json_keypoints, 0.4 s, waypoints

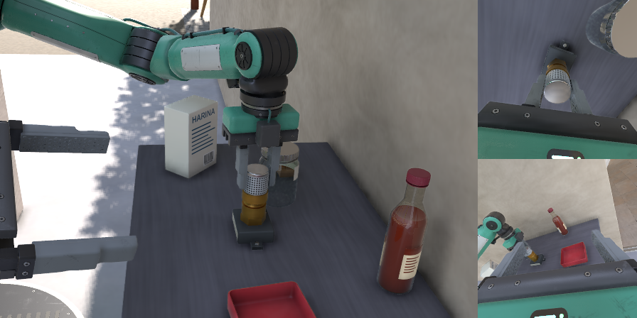R 384 -484 279, 95 25 -19, 18 -93 -33, 110. L 598 -159 103, -1 0 -100, 99 10 -1, 38. Base. Camera 414 -867 495, 19 88 -44, 98 -19 4
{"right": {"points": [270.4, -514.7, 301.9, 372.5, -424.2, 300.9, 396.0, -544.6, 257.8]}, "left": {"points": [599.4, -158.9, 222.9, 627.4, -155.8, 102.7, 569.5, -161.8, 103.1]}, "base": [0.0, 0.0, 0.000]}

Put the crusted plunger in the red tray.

{"right": {"points": [287.0, -495.0, 300.4, 386.6, -405.4, 287.1, 409.9, -519.6, 251.3]}, "left": {"points": [597.8, -157.0, 248.8, 621.9, -154.6, 128.8, 573.7, -159.2, 128.8]}, "base": [-0.1, 0.0, 0.000]}
